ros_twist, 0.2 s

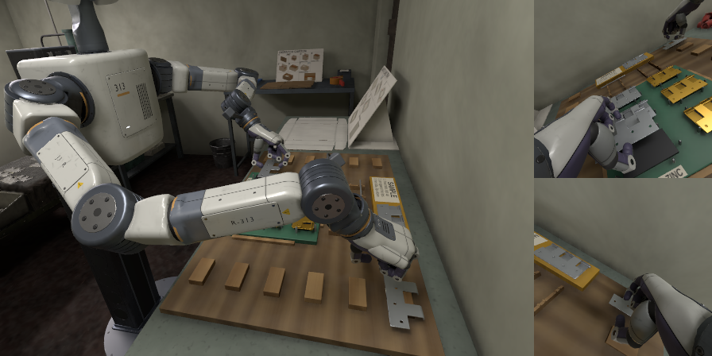R 752 -266 903, -2 25 -97, 100 6 -1, 16, tips 17 25 107, 17 69 108, 6 43 74, -10 40 66, -22 39 60. L 476 85 919, 6 -25 -97, -100 6 -8, 31, tips 16 -16 110, 16 -78 110, 7 -44 63, -10 -43 56, -22 -42 51. Base. Camera 669 -704 1296, -23 86 -45, 97 22 -6

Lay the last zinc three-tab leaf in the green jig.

right_twist: {linear: {x: 0.076, y: -0.108, z: -0.039}, angular: {x: 0.00, y: 0.00, z: 0.00}}
right_gripper: {position: 0.017}
right_thumb: {thumb_x: 0.000, thumb_y: 0.000, thumb_z: 0.000}
right_index: {index_x: 0.000, index_y: 0.000, index_z: 0.000}
right_middle: {middle_x: 0.000, middle_y: 0.000, middle_z: 0.000}
right_ring: {ring_x: 0.000, ring_y: 0.000, ring_z: 0.000}
right_little: {little_x: 0.000, little_y: 0.000, little_z: 0.000}
left_twist: {linear: {x: -0.105, y: -0.062, z: -0.043}, angular: {x: 0.00, y: 0.00, z: 0.00}}
left_gripper: {position: 0.015}
left_thumb: {thumb_x: 0.000, thumb_y: 0.000, thumb_z: 0.000}
left_index: {index_x: 0.000, index_y: 0.000, index_z: 0.000}
left_middle: {middle_x: 0.000, middle_y: 0.000, middle_z: 0.000}
left_ring: {ring_x: 0.000, ring_y: 0.000, ring_z: 0.000}
left_little: {little_x: 0.000, little_y: 0.000, little_z: 0.000}
cmd_vel: {linear: {x: 0.000, y: 0.000}, angular: {z: 0.00}}
